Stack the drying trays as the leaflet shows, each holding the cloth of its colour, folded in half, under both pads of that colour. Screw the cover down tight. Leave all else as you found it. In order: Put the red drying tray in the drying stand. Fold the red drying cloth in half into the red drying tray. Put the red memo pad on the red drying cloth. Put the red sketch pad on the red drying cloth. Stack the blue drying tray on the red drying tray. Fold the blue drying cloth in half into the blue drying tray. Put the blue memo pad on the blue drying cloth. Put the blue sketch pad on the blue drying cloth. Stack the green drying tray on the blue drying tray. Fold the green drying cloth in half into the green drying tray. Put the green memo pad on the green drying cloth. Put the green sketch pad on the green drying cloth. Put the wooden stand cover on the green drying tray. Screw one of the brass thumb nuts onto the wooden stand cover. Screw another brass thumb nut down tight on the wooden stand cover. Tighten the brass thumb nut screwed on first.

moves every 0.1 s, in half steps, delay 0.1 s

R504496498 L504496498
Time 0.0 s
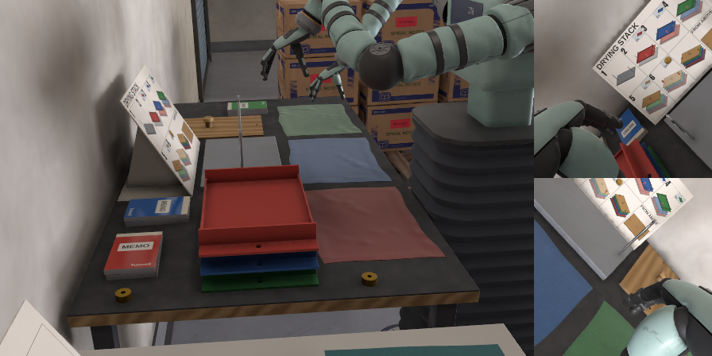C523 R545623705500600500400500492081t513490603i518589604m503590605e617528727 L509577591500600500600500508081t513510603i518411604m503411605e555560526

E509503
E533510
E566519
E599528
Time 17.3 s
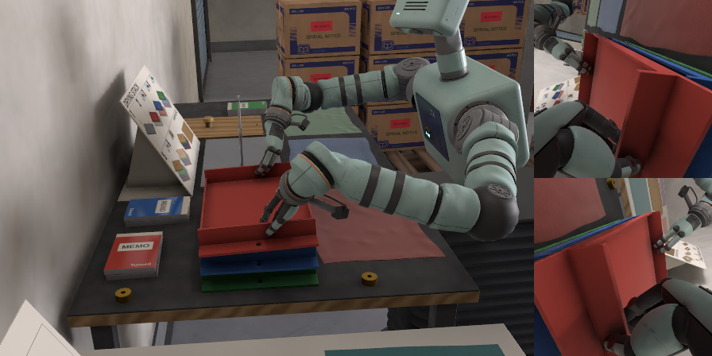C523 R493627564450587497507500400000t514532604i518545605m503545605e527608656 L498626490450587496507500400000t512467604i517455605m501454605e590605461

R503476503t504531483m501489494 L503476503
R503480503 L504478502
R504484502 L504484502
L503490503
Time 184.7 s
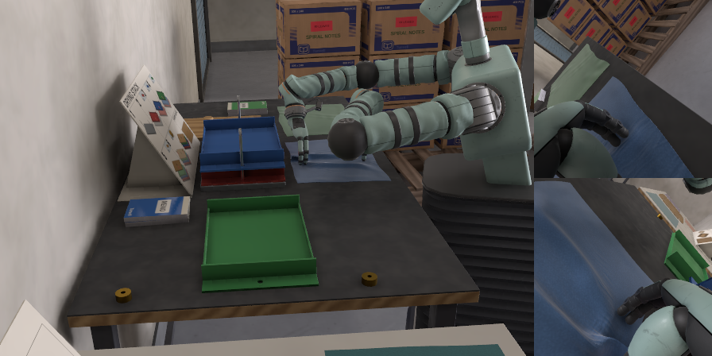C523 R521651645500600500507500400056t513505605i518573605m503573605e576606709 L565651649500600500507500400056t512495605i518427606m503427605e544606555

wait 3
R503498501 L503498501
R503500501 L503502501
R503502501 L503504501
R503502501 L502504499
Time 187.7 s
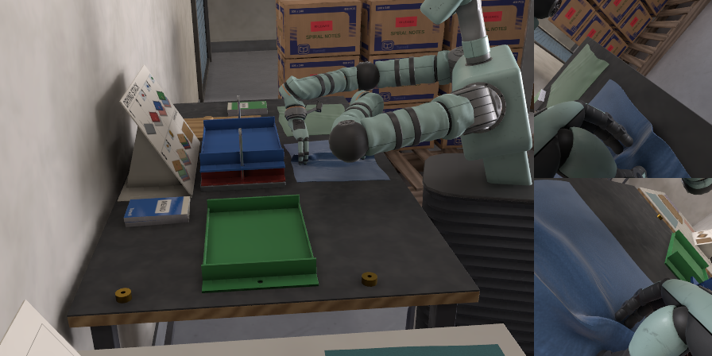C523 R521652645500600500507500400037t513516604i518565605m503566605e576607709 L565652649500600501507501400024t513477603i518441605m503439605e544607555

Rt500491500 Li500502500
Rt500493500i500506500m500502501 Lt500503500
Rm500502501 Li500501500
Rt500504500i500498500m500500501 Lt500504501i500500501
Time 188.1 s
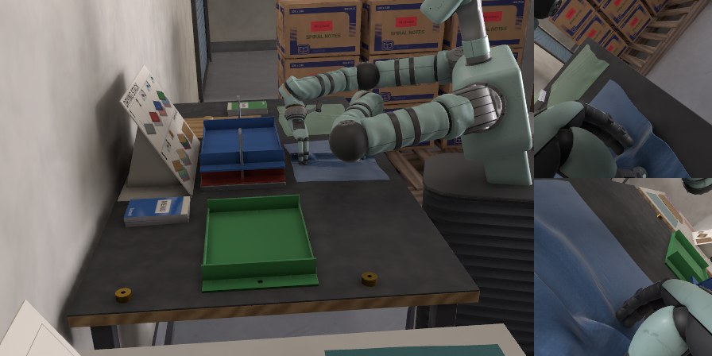C523 R521652645500600500507500400048t512508604i518568605m504567605e576607709 L565652649500600501507501400025t513478603i518441605m503439605e544607555

R503506501t501513499i500492499m500497500 Lt500505501i500497500m500498500
Rt502523497i500486498m500494499 Lt500507501i500494500m500496500
Rt502527494i500484497m500492498 Lt500508501i500493500m500495500
R501504502t502520496i500490498m500492499 Lt500510501i500493501
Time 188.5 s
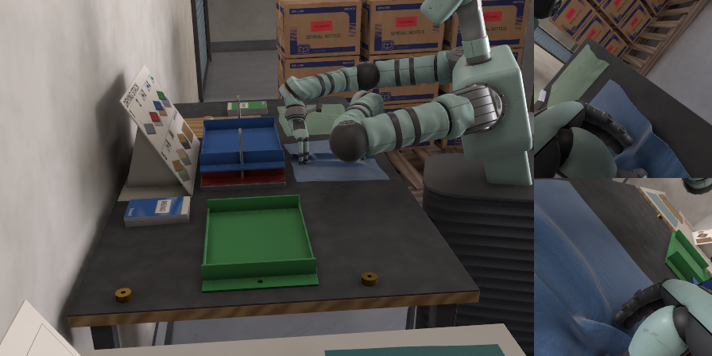C523 R521652644500600500507500400023t513525603i518556603m503565604e576607709 L565652649500600500507500400028t513479604i518439605m503437605e544607555

Rt500506499i500497500m500492500 Lt499512501i500493501m500496501
R500504504t499496502i500501501 Lt499513501i500493501m500496501
Rt499494502i500502501 Lt499513501
Rt499494502i500502501m500494500 Li501493501
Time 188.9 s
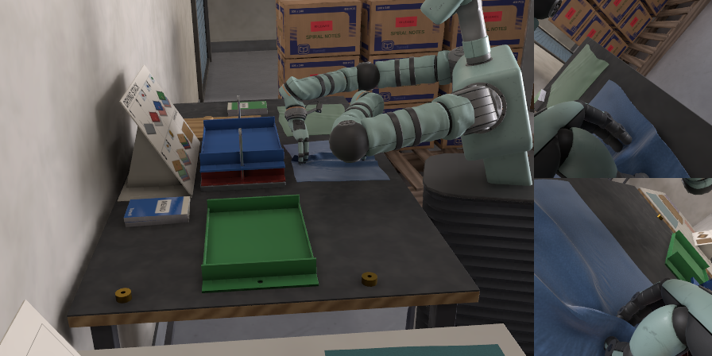C523 R521652644500600500507500400017t513529602i518553604m503563604e576607708 L565652648500600500507500400036t512484604i517436605m503434605e544607555

R502506506t500495501i500503501 Lt500511500i501493500
R502506506502500499500t500496501m500495500 L500504500t500503500i500498500m500501500
Rt500494501i500505501m500498500 Lt500497500i500502500
Rt500492501i500507501m500500501 Lt501490499i500507499m500503499
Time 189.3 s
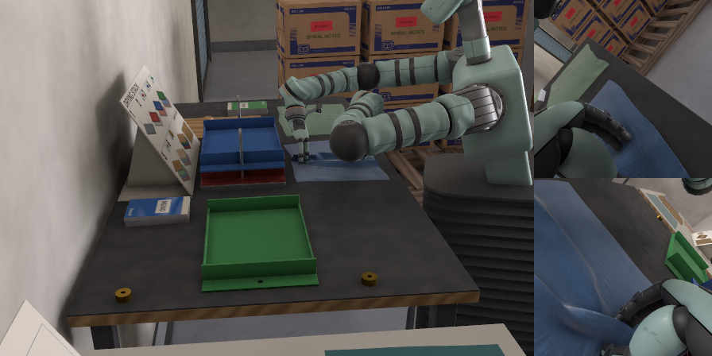C523 R521652644500600499507499400023t513524603i518556604m503563605e576607708 L565652648500600500507500400040t512487604i518435605m503434605e544607555

Rt500491501i500508501m500501501 Lt501484497i500511498m500505499
Rt500491501i500508501m501500501 Lt501482497i500512498m500505499
R500506504t500492501i500507501 Lt501485497i500507499
Rt500492501i500507501 L500504504t501493499i500502500m500502500
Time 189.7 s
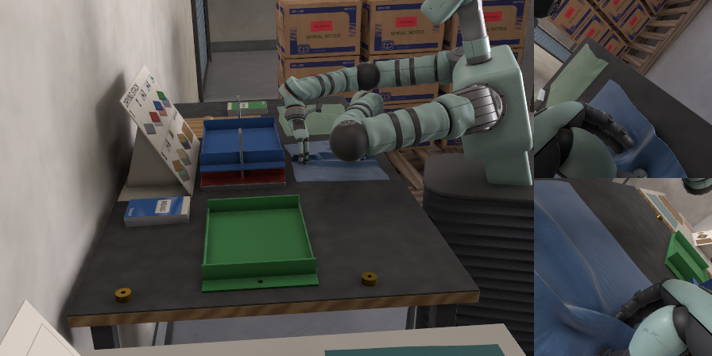C523 R521652644500600499507499400032t513518604i518561605m503564605e576607708 L565652648500600500507500400019t513473602i518445604m503439604e544607555

Rt499493501 Lt500500501i500500501m500502501
R502506503t499493501i500506500 Lt500504502i500498501
L502504499
Rt500501500i500499500 Lt500504501i500497501
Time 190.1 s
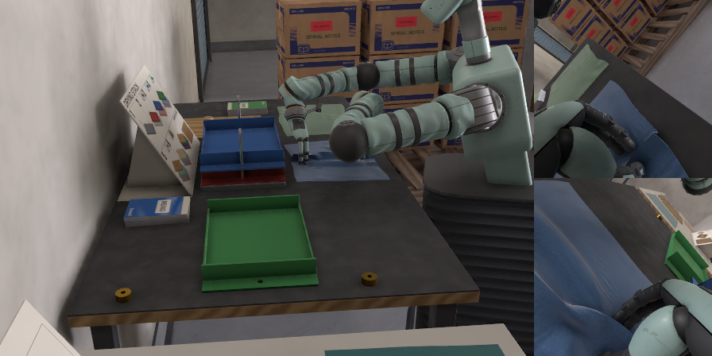C523 R521652644500600500507500400037t513516605i518566605m504564605e576607708 L565652649500600501507501400016t513472603i518447604m503440604e544608555

R502504503t500507499i500492499m500498499 Lt500507501i500495501m500499501
R502506503t501513497i500488498m500496499 Lt499510502i500493502m500498501
Rt501518496i500487498m500494499 Lt499510502i500492502
Rt501515497i500492499 Lt499511501i500491501
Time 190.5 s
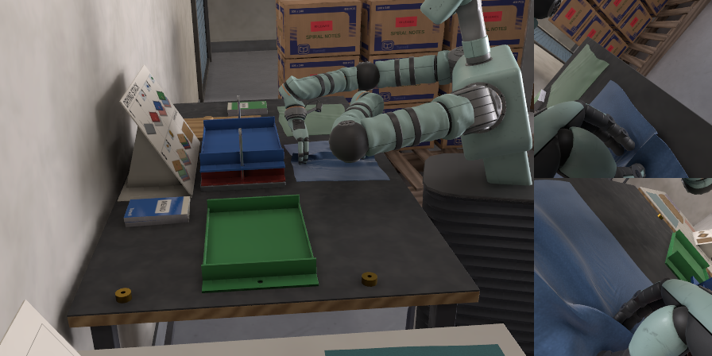C523 R521652644500600500507500400022t513525603i518555604m503563604e576607708 L565652649500600501507501400019t513475603i518446604m503440604e544607555

Rt500506499i500497500 Lt499512501i500490501m500497501
Rt500499501m500495500 Lt500512501i500489501
Rt499496502i500502501m500496501 Lt500511501i500490501
Rt500495502 L500504500t500501501i500498501m500499501
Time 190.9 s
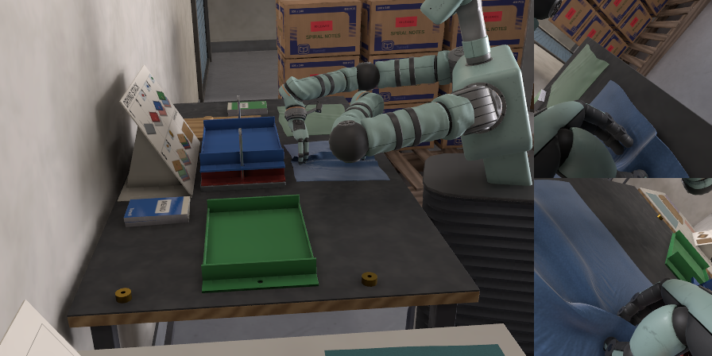C523 R521652644500600500507500400015t513529603i518552604m503562604e576607708 L565652649500600501507501400029t513481604i517440605m503439605e544607555

Rt500494501i500504501m500497500 Lt500494500i500503500m500501500
Rt500492501i500506501m500498500 L500506500t501488498i500508499m500504499
R500506504t499492501i500506501 Lt501484496i500510498m500505499
Rt499493501i500506501 Lt501486497i500509498
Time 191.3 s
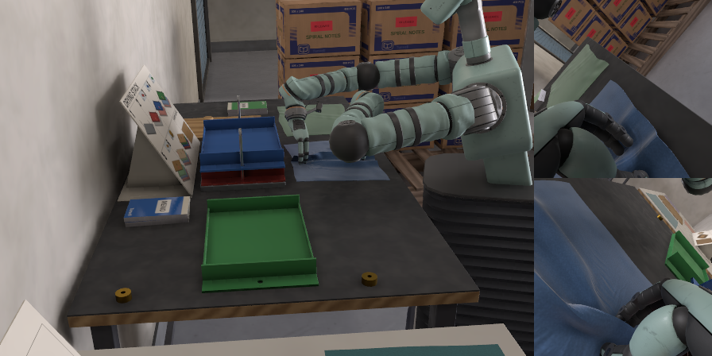C523 R521652644500600499507499400022t513524604i518555605m503562605e576607708 L565652649500600501507501400019t513473603i518442605m503442604e544607555

Rt500493501i500506501 L500504500t500495499i500507499
R500506504t500501500i500499500m500499500 L501504497
Rt500506499i500496499m500498500 Lt500502501
R500504504t501510498i500493499m500496500 L501506497t500504502i500504500m500500501
Rt501511497i500492498m501495499 Lt500505502i500503500
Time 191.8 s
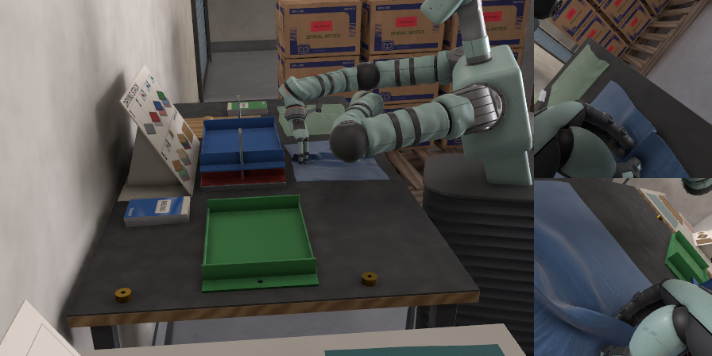C523 R521652644500600500507500400022t513525604i518556605m503563605e576607708 L565652649500600501507501400013t513469602i518443605m503444604e544608555

Rt501515495i500490497m501492498 Lt500499500i500506499m500501500
Rt501512495i500492497m500491498 Lt500497499i500507499m500502500
R502504503t502515493i499490496m500490498 Lt501492497i500510498m500504499
R502504503m500491498 Lt501489496i499513497m500505499
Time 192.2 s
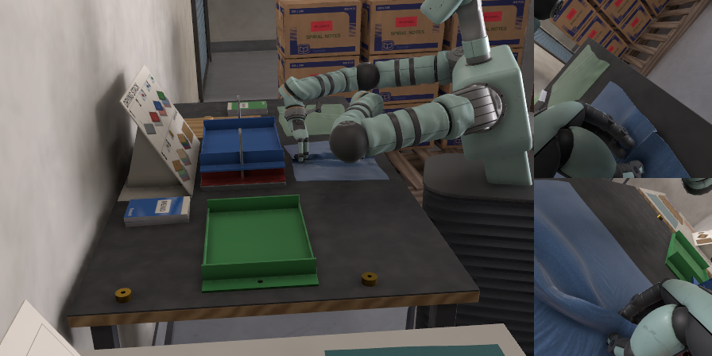C523 R521652644500600500507500400005t514536600i518548603m503560604e576607708 L565652649500600501507501400013t513469603i518443605m503445605e544608555

Rt501512495 L502506496
R501504502t501510496i500491497m500494499 L502504496t500496499
R501504502t501508497i500493498 Lt500501501i500507498
Rt501505499i500494499m500499501 L501504497t499504502i500504499
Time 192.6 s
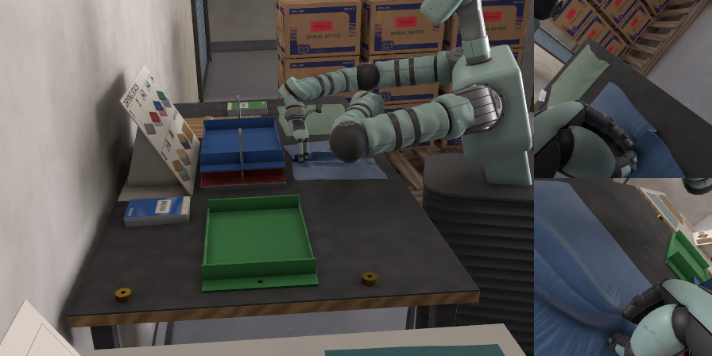C523 R521652645500600500507500400001t513537601i517548603m503553603e576607708 L565652649500600501507501400000t514462600i517449604m503449604e544608555

R501506502t501506498i500493498m500499500 L501506497t500500501i500506498m500501500
Rm500498500
R501506502t502514494i500488496m500495499 Lt501492497i500510497m500503499
Rt502516493i500487495 Lt501489495i500513496m500505499
Rt503520490i499484493m500494498 Lt502482490i499518493m500507497
R502504503t503522488i499482492m500493497 Lt503480489i499520492m501507497
Rm501492497 Li499520491m501507497
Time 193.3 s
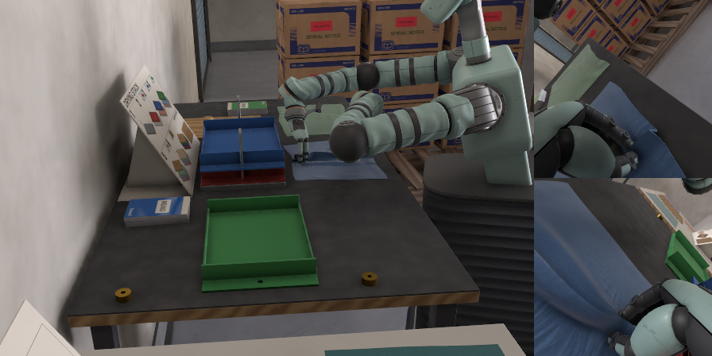C523 R521652644500600500507500400001t512537601i515548604m503552604e576607708 L565652649500600501507501400000t513461601i516450604m503452603e544608555

Lt504479488
R501506502t504522488i501481491 Li501520491m500507497
Ri500481491 Lm500508497
Lt503478488i498521491
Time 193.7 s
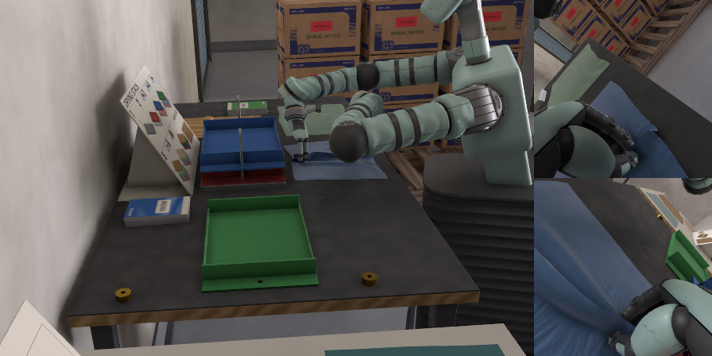C523 R521652644500600500507500400000t513537601i516548604m504551604e576607708 L565652649500600501507501400000t514461601i518451604m504452604e544608555

Rm500492497
Rt503523487 Lt503478487
L503506498t503477487i498522490m500508496
Ri499480491
R502504503 L503504498
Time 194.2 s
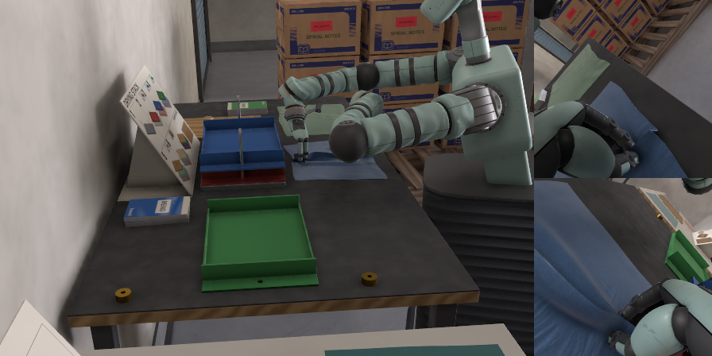C523 R521652644500600500507500400000t513537602i517548604m504551604e576607708 L565652649500600501507501400000t514462602i518451605m503453604e544607555

R502502503 L503502498m500508496
R502496503 L503496498t503476486
R504488502m500492497 L503488498
R503478501t504523487i499479490 L503478501m501508496
R503470501t504524487 L503470501
R504464500 L504464500
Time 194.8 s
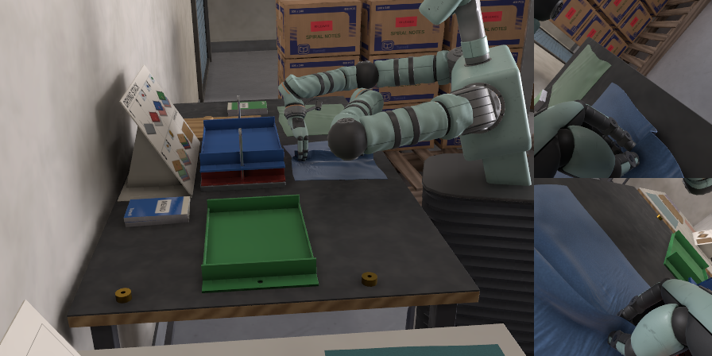C523 R521649645500600500507500400000t513538602i518548605m504548603e576605709 L565649649500600500507500400000t514462602i519451605m503454604e544604555

R504458500m500494497 L503460501
R504452502i498478489 L501454502m501508496
R504448502 L503448501
R503446501 L504446502
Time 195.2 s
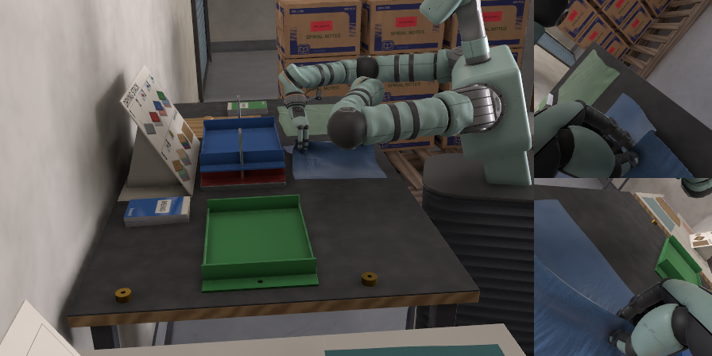C523 R521640645500600500507500400000t513539602i518548605m503548603e576600709 L565640649500600500507500400000t514462602i519451605m504454604e543596555

R503446501t504523486 L504446502i497522489
R504444502 L503444501
R504444502 L503444501
R504446502 L503446501
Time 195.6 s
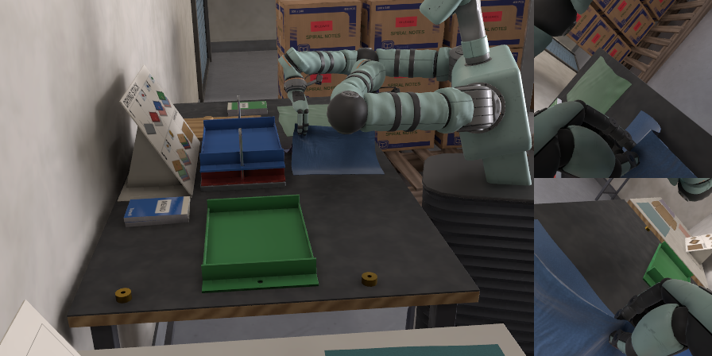C523 R521628645500600500507500400000t512539602i518548605m503548603e575593709 L565627649500600500507500400000t514462602i519451605m504454604e544587556

R503444501 L503446501
R503444501e500464488 L503444501
R504444502e500468488 L503444501
R504448502e497484485 L504448502
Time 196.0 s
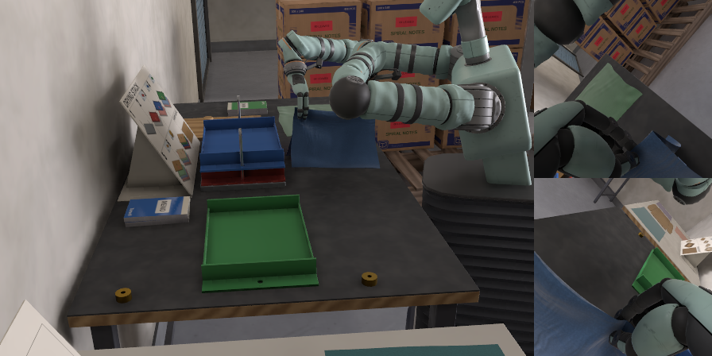C523 R521616645500600500507500400000t512539602i518548605m503548603e576586707 L565616649500600500507500400000t514462602i519451605m504454604e545579556

R503454501e498490482 L504454502
R503464501e496490483 L501464502
R503476501e501496490 L503476501
R503486501e499502491 L503484501
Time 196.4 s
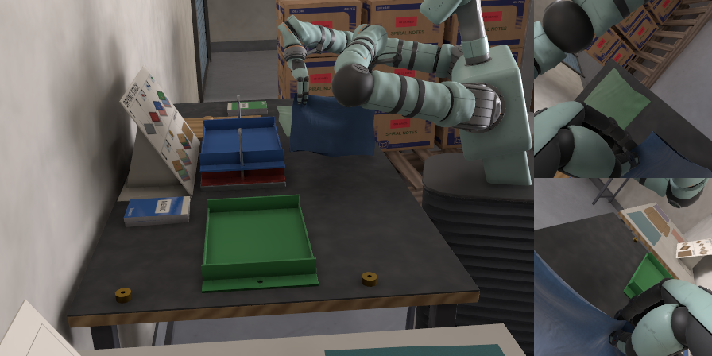C523 R521607645500600500507500400000t512539602i518548605m503548603e575583705 L565607649500600500507500400000t514462602i519451605m504454604e546575556

hold
hold
hold
hold
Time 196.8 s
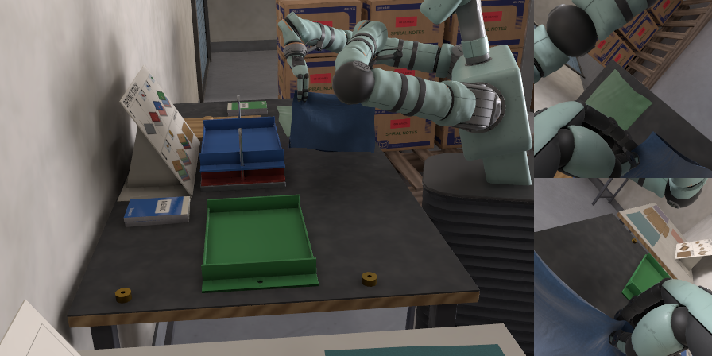C523 R521606645500600500507500400000t512539602i518548605m503548603e575583705 L565606649500600500507500400000t514462602i519451605m504454604e546574556

hold
hold
hold
hold
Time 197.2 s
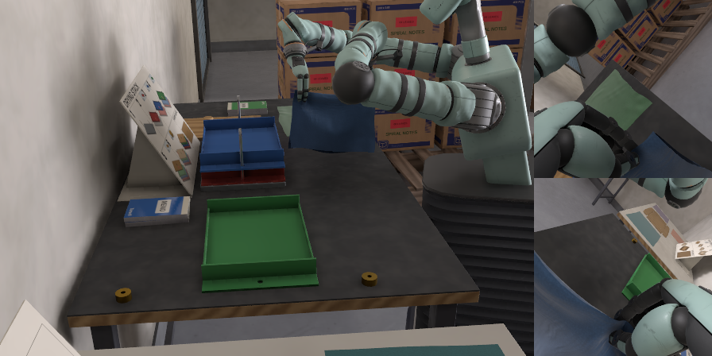C523 R521606645500600500507500400000t512539602i518548605m503548603e575583705 L565606649500600500507500400000t514462602i519451605m504454604e546574556

hold
hold
hold
hold
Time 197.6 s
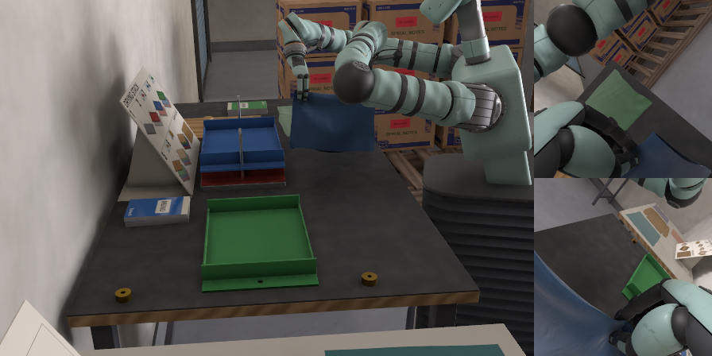C523 R521606645500600500507500400000t512539602i518548605m503548603e575583705 L565606649500600500507500400000t514462602i519451605m504454604e546574556

hold
hold
hold
hold
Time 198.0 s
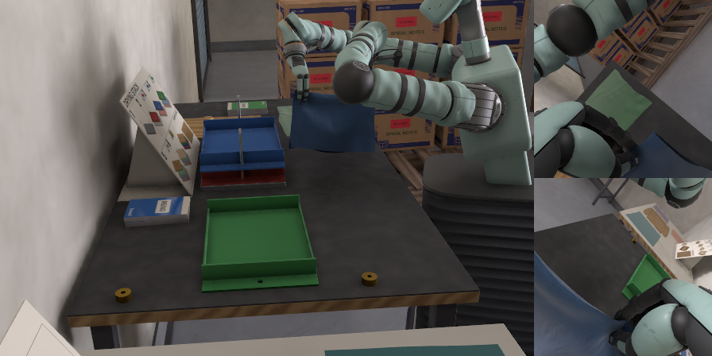C523 R521606645500600500507500400000t512539602i518548605m503548603e575583705 L565606649500600500507500400000t514462602i519451605m504454604e546574556

R506496501
R505496504500502500500 L502496499498502501500
R504496507498506501500 L502496496496506500500
R506494510496512500500 L503496493496512500500
R508492516496518500500 L503494491494516502500
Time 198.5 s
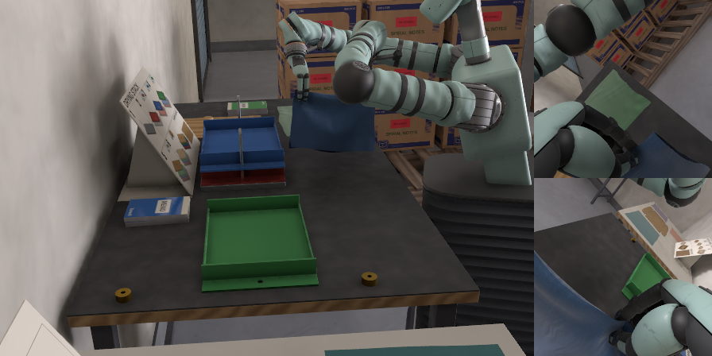C523 R521606646500600499504499400000t512539602i518548605m503548603e576584708 L565606648500600498504498400000t514462602i519451605m504454604e546574556

R509492521496520500500 L504494488489520502500
R510492522494522502500 L506492487487524501500
R510492522494524502500 L506492487488526500500
R508492523493526500500 L505492485488524500500
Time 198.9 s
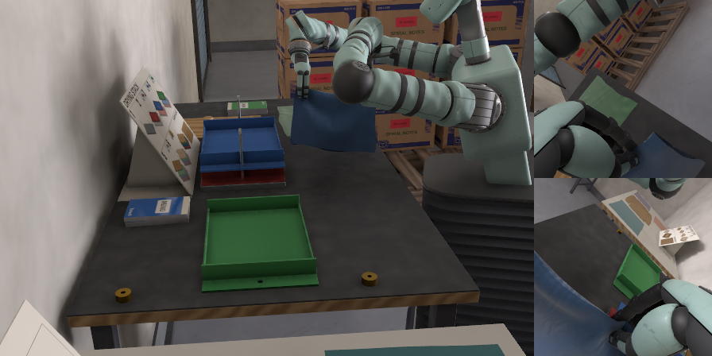C523 R523605650499600496488495401000t512539602i518548605m503548603e580585718 L566605645498600491487491401000t514462602i519451605m504454604e546574557

R510492522493526500500 L505494485488524503500
R512492523494524502500 L503494486488524503500
R515492524496524500500 L502492489488524503500
R515492524496524500500 L501492490489524505500
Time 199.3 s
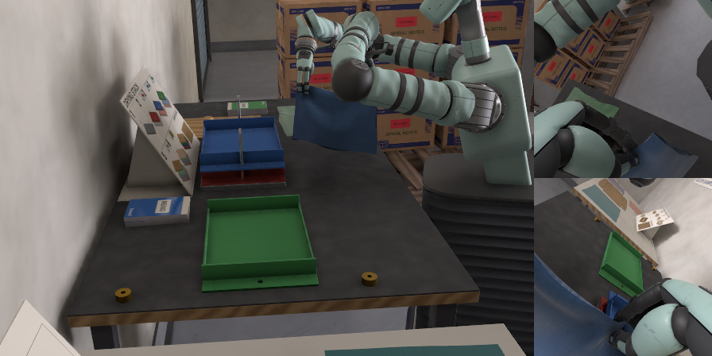C523 R524604655497600491469491405000t512539602i518547605m503548603e584585727 L566604642494598483469482407000t514462602i519451605m504454604e546573559

R514492522495524503500 L501494490490524506500
R517492522495524503500 L499494491488524508500
R517494522494524502500 L499494491487524506500
R517494522495524503500 L500492493487524506500
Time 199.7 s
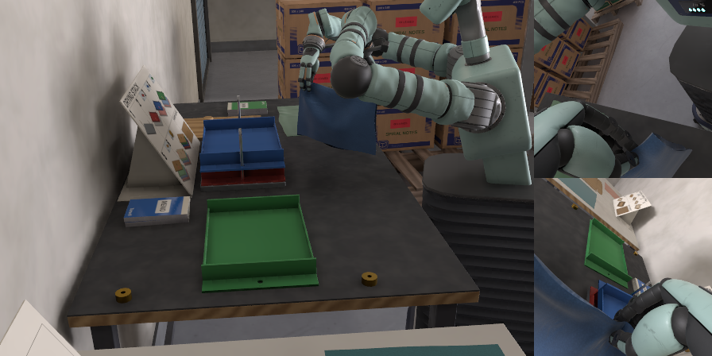C523 R527603660493599489452487413000t512539602i518547605m503548603e591584735 L565603639486596476454472416000t514462602i519451605m504454604e546572563

R517492522497524502500 L500494493488524508500
R517492522497522502500 L499494491490524506500
R518492521497522502500 L497494492491524508500
R520494520497524502500 L496494493489524509500
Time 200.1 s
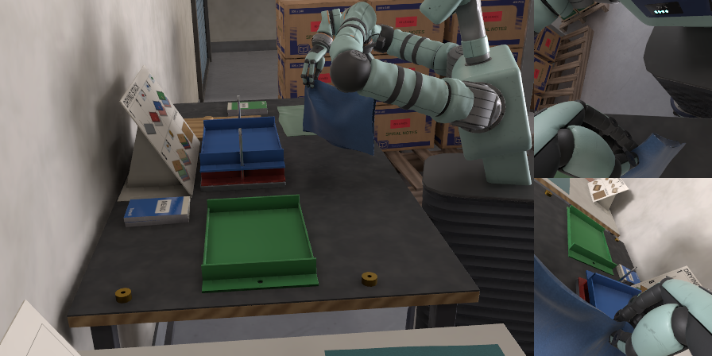C523 R530602666489599487437483424000t512539602i518547605m503548603e597582742 L564602638476593472441463428000t514462602i519451605m504454604e546569566

R522494519495524503500e531484523 L497494495490524511500
R524492518496524505500 L497494495490524511500
R524492518498524504500 L497494495490524511500
R524494518498524504500 L495492496493524512500
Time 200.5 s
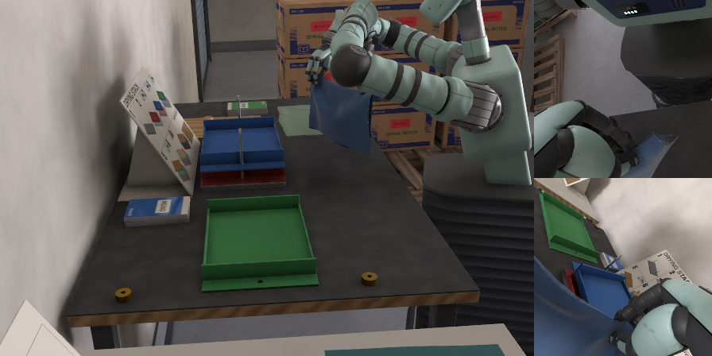C523 R535601670483598487425479437000t512539602i518547605m503548603e605578747 L562601637464589471432454443000t514461602i519451605m504454604e546567570

R522492516498524504500 L495494496493524512500
R522492516498524504500 L495494496490522511500
R524492515498524504500 L495494496491522513500
R524494515498522504500 L496494498494524513500
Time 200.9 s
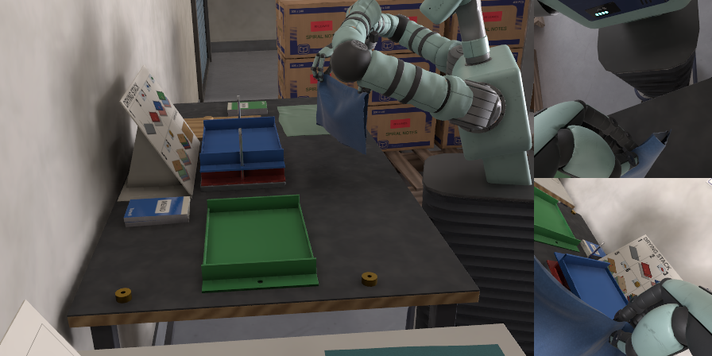C523 R539600674478597488415475453000t512539602i518547605m503548603e611575750 L560600636452583473427445459000t514461602i519451605m504454604e547565573

R526494514499522506500 L494494499496524512500
R528492513497524507500 L494494499496524512500
R528492513497524507500 L496494500494524513500
R528492513499524506500 L494494502496524512500
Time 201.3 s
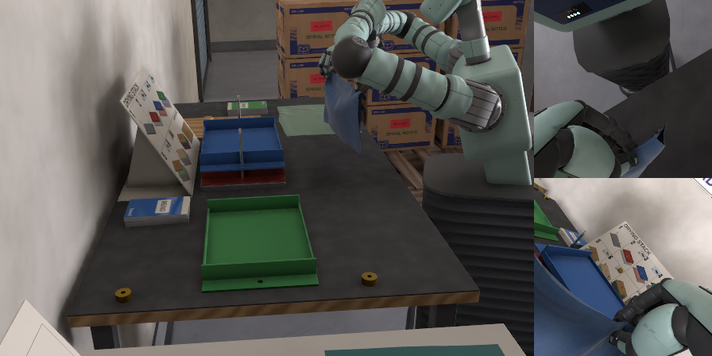C523 R545599678471595490410470469000t512539602i518547605m503548603e617573753 L558599637440577480427436475000t514461602i519451605m504454604e547564575

R525494510500522504500 L494494502498520511500
R522494508499518503500 L496494500497518509500
R515496505499512503500i498479490 L499494498497514507500
R511496502499508503500 L499496498499508506500
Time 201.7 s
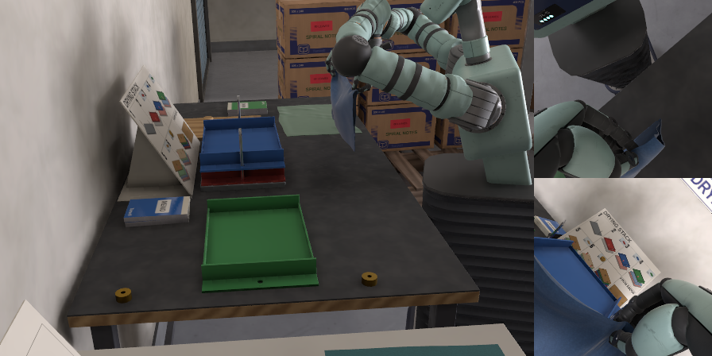C523 R549598681467594494407466484000t512539602i518547605m503548603e620571753 L557598637431572488429430488000t514461602i519451605m504454604e547564576

hold
Rt505524486m501493497
hold
Ri498478489
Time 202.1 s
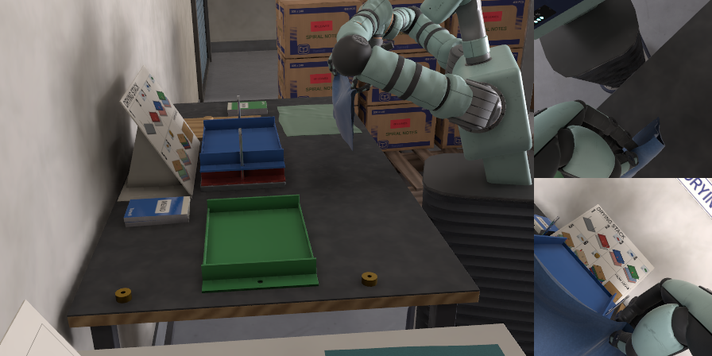C523 R550598681466594495407466486000t512539602i518547605m504548603e620571753 L556598638430571489430429490000t514461602i519451605m504454604e547564576

hold
hold
hold
R502496496
hold
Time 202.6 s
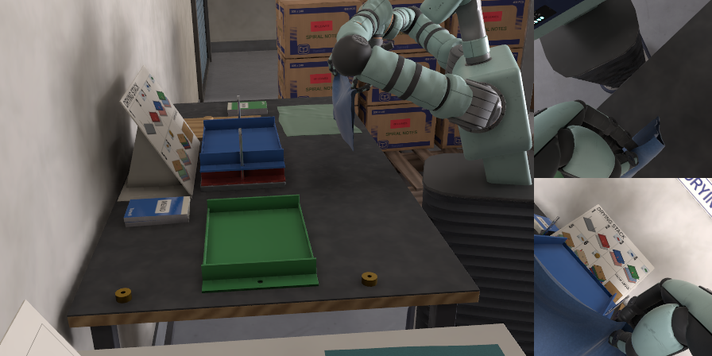C523 R550598681466594495407466486000t512539602i519546605m504548604e620571753 L556598638430571489430429490000t514461602i519451605m504454604e547564576

hold
hold
B503502500
B512508500
B524516500
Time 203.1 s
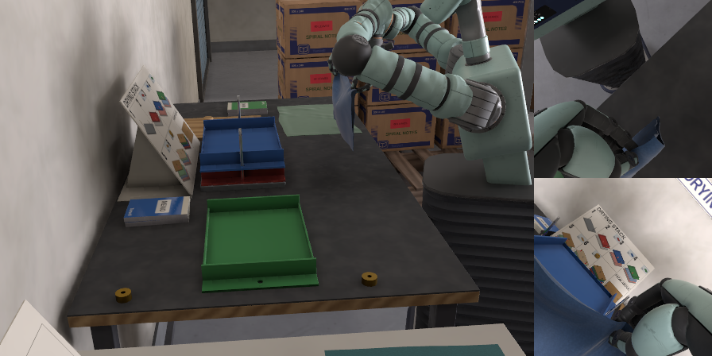C523 R550598681466594495407465486000t512539602i519546605m504548604e617571752 L556598637430570489430429490000t514461602i519451605m504454604e545564575

R488502493 B535523500
B543528501
B547531501
B548531501
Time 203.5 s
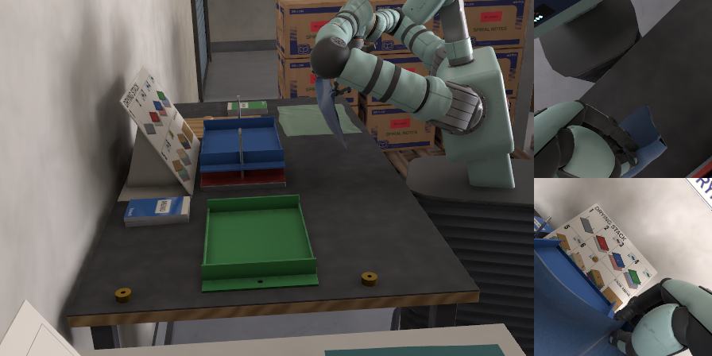C523 R529598674466594495407466486000t512539602i519546605m504548604e596571746 L536598631430571489430429490000t514461602i519451605m504454604e524564568

B545529501
B538525500
B528519500
B517511500
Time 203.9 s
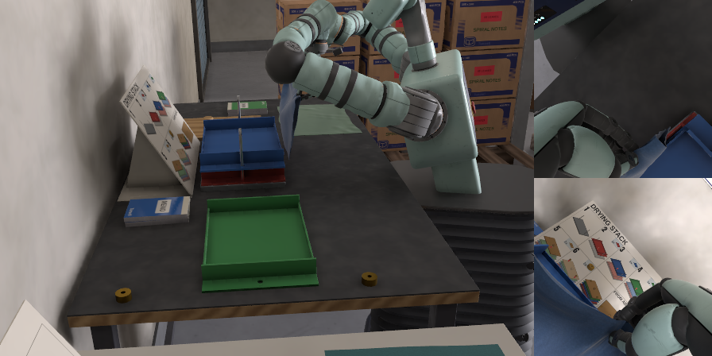C523 R508598668466594495407466486000t512539602i519546605m504548604e578570740 L515598624430571489430429490000t514461602i519451605m504454604e506563562

hold
hold
hold
hold
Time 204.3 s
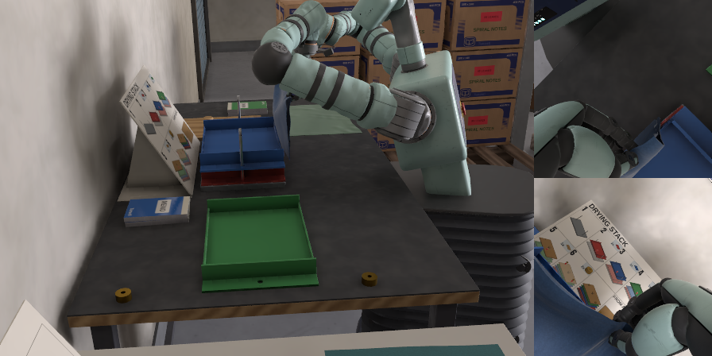C523 R507597667466594495407465486000t512539602i519546605m504548604e576570739 L513598623430570489430429490000t514461602i519451605m504454604e504563562

hold
hold
hold
hold
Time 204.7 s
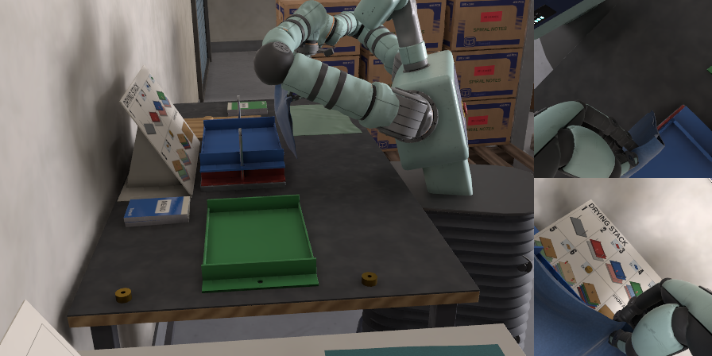C523 R505598667466594495407466486000t512539602i519546605m504548604e576571739 L512598623430571489430429490000t514461602i519451605m504454604e504564562

hold
hold
hold
hold
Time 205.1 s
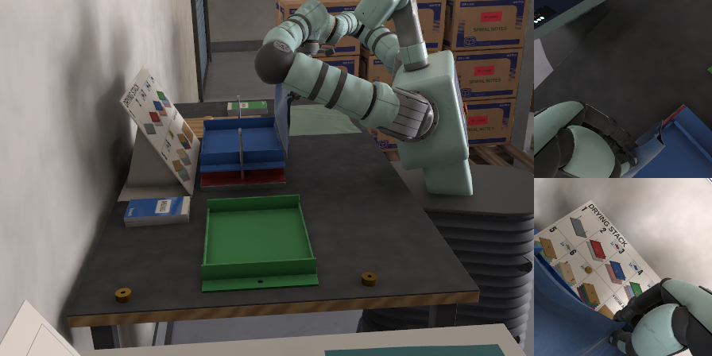C523 R506598667466594495407466486000t512539602i519546605m504548604e576571739 L513598623430571489430429490000t514461602i519451605m504454604e504564562

hold
hold
hold
hold
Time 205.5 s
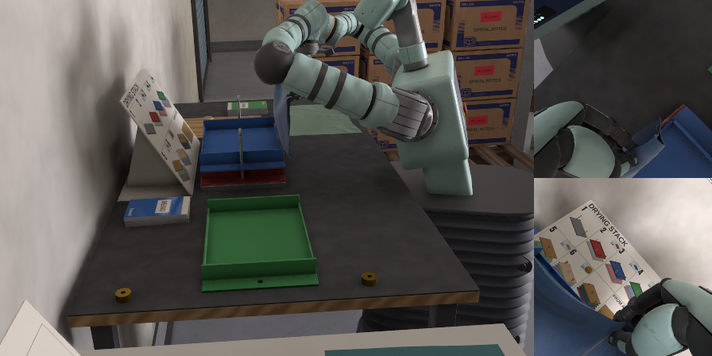C523 R506598667466594495407466486000t512539602i519546605m504548604e576571739 L512598623430571489430429490000t514461602i519451605m504454604e504564562

hold
hold
hold
hold
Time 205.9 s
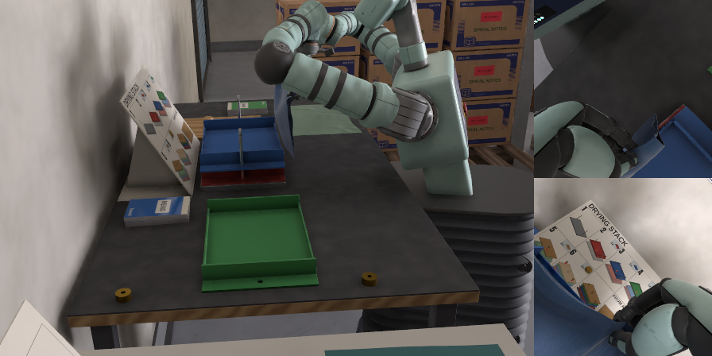C523 R506598667466594495407466486000t512539602i519546605m504548604e576571739 L512598623430571489430429490000t514461602i519451605m504454604e504564562

hold
hold
hold
hold
